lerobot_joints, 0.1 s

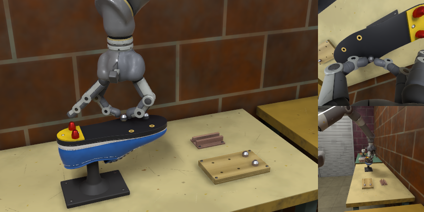R joints -15 47 8 82 -24 60 -31, 664 222 179, 1 0 -100, 76 65 0, 14, tips 0 -19 158, 30 125 157, 0 17 160, -30 122 159. Torso joints 827. Base. Camera -113 767 626, 70 -59 -41, -65 -76 -1
{"j1.pos": -14.9, "j2.pos": 47.1, "j3.pos": 8.2, "j4.pos": 81.6, "j5.pos": -24.1, "j6.pos": 60.4, "j7.pos": -31.1, "grip.pos": 9, "thumb_x.pos": 0.0, "thumb_y.pos": -19.5, "thumb_z.pos": 158.1, "index_x.pos": 30.3, "index_y.pos": 124.7, "index_z.pos": 157.0, "middle_x.pos": 0.0, "middle_y.pos": 17.5, "middle_z.pos": 160.3, "ring_x.pos": -30.3, "ring_y.pos": 122.1, "ring_z.pos": 159.4, "t1.pos": 826.8, "forward.pos": 0.0, "left.pos": 0.0, "turn_left.pos": 0.0}

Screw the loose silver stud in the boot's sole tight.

{"j1.pos": -15.9, "j2.pos": 47.0, "j3.pos": 6.3, "j4.pos": 81.5, "j5.pos": -21.8, "j6.pos": 60.3, "j7.pos": -23.3, "grip.pos": 0, "thumb_x.pos": 0.0, "thumb_y.pos": -14.5, "thumb_z.pos": 158.1, "index_x.pos": 30.3, "index_y.pos": 124.0, "index_z.pos": 157.3, "middle_x.pos": 0.0, "middle_y.pos": 12.5, "middle_z.pos": 160.3, "ring_x.pos": -30.3, "ring_y.pos": 125.2, "ring_z.pos": 157.3, "t1.pos": 826.8, "forward.pos": 0.1, "left.pos": 0.0, "turn_left.pos": 0.0}
